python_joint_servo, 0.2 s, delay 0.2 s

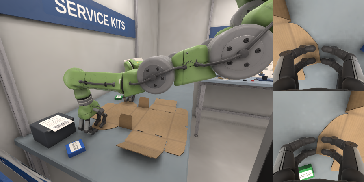R joints 3 45 13 32 155 112 40, 656 -172 860, -4 20 -98, -18 96 21, 13, tips 18 -14 130, 18 15 131, -18 15 130, -18 -14 130. L joints 2 41 19 30 155 113 42, 651 172 860, -4 -20 -98, 14 97 -21, 13, tips 18 14 130, 18 -15 131, -18 -15 131, -18 14 130. Torso joints 740. Base. Camera 266 547 1207, 40 -86 -31, -91 -42 -2
right.servo_j([0.044, 0.785, 0.220, 0.554, 2.703, 1.962, 0.704])
right.gripper.move(0.013)
right.move_thumb(0.018, -0.014, 0.130)
right.move_index(0.018, 0.015, 0.131)
right.move_middle(-0.018, 0.015, 0.130)
right.move_ring(-0.018, -0.014, 0.130)
left.servo_j([0.043, 0.714, 0.329, 0.520, 2.701, 1.964, 0.740])
left.gripper.move(0.013)
left.move_thumb(0.018, 0.014, 0.130)
left.move_index(0.018, -0.015, 0.131)
left.move_middle(-0.018, -0.015, 0.131)
left.move_ring(-0.018, 0.014, 0.130)
torso.move(0.740)
base.move(0.000, 0.000, 0.000)

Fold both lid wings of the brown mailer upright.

right.servo_j([0.063, 0.710, 0.270, 0.625, 2.758, 1.987, 0.682])
right.move_thumb(0.018, -0.015, 0.131)
right.move_index(0.018, 0.015, 0.130)
right.move_ring(-0.018, -0.016, 0.131)
left.servo_j([0.062, 0.638, 0.381, 0.590, 2.763, 1.982, 0.725])
left.gripper.move(0.014)
left.move_thumb(0.018, 0.015, 0.131)
left.move_ring(-0.018, 0.015, 0.131)
